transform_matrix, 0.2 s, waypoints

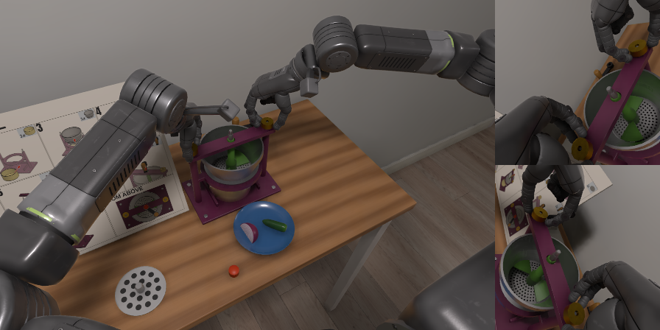R 532 -16 186, 0 -1 -100, 75 67 0, 27, tips 16 25 124, 24 67 125, 6 67 125, -10 42 56, -22 42 51. L 536 163 186, 0 0 -100, -86 51 0, 28, tips 15 -25 125, 24 -66 124, 6 -68 126, -10 -43 56, -22 -42 51. Base. Camera 73 301 666, 57 -34 -75, -48 -87 2
right matrix: -0.666 0.746 0.002 0.532 0.746 0.666 -0.010 -0.016 -0.009 -0.005 -1.000 0.186; gripper: 0.027; thumb: 0.016 0.025 0.124; index: 0.024 0.067 0.125; middle: 0.006 0.067 0.125; ring: -0.010 0.042 0.056; little: -0.022 0.042 0.051
left matrix: -0.506 -0.863 -0.002 0.536 -0.863 0.506 0.001 0.163 0.000 0.002 -1.000 0.186; gripper: 0.028; thumb: 0.015 -0.025 0.125; index: 0.024 -0.066 0.124; middle: 0.006 -0.068 0.126; ring: -0.010 -0.043 0.056; little: -0.022 -0.042 0.051
base: 0.000 0.000 0.000

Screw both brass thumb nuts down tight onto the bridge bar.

right matrix: -0.922 0.386 0.000 0.533 0.386 0.922 -0.001 -0.016 -0.001 -0.001 -1.000 0.187; thumb: 0.015 0.025 0.125; index: 0.024 0.066 0.125; middle: 0.006 0.068 0.125; ring: -0.010 0.042 0.058; little: -0.021 0.042 0.051
left matrix: -0.085 -0.996 -0.003 0.536 -0.996 0.085 -0.001 0.162 0.001 0.003 -1.000 0.187; thumb: 0.016 -0.025 0.125; index: 0.025 -0.066 0.124; middle: 0.006 -0.069 0.126; ring: -0.010 -0.042 0.058; little: -0.022 -0.041 0.052
